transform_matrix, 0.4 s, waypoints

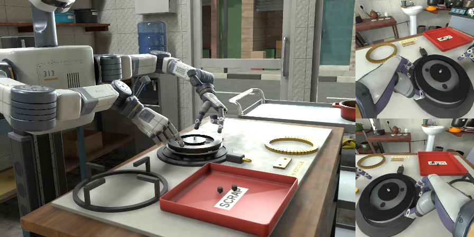R 432 183 77, 6 57 -82, 99 -11 0, 54, tips 15 -1 125, 15 93 126, 6 43 74, -10 40 66, -21 39 59. L 431 376 77, 6 -56 -82, -99 -11 0, 54, tips 15 1 125, 15 -93 126, 6 -43 74, -10 -40 66, -21 -39 60. Base. Camera 1190 -592 406, -67 71 -23, 73 68 -3
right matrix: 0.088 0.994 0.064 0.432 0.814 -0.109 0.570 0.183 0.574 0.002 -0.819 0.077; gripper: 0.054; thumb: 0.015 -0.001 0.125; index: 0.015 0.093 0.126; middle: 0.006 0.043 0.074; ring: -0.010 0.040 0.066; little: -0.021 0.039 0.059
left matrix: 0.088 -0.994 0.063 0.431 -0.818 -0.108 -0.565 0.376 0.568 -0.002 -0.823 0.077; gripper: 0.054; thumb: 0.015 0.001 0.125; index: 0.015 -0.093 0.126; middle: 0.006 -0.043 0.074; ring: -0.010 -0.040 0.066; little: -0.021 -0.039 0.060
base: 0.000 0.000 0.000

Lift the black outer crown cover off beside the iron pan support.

right matrix: 0.089 0.994 0.059 0.436 0.839 -0.107 0.534 0.183 0.537 0.002 -0.844 0.085; thumb: 0.015 0.000 0.124; index: 0.015 0.094 0.125; middle: 0.006 0.044 0.075; ring: -0.010 0.040 0.067; little: -0.021 0.039 0.060
left matrix: 0.089 -0.994 0.059 0.436 -0.841 -0.106 -0.531 0.377 0.534 -0.002 -0.846 0.085; thumb: 0.015 0.000 0.125; index: 0.015 -0.094 0.125; middle: 0.006 -0.043 0.075; ring: -0.010 -0.040 0.067
